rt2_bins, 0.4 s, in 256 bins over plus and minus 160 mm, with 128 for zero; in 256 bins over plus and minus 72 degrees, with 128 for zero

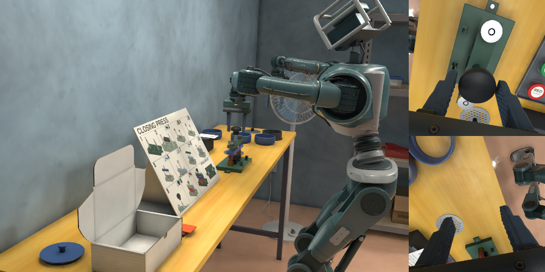R 377 -341 218, 2 14 -99, -99 17 1, 60. L 468 -3 159, 0 1 -100, 100 9 0, 51. Base. Camera 3 1763 544, 32 -92 -22, -94 -33 3

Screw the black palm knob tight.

0 128 128 128 128 128 128 117 128 128 128 128 128 119 150 128 128 128
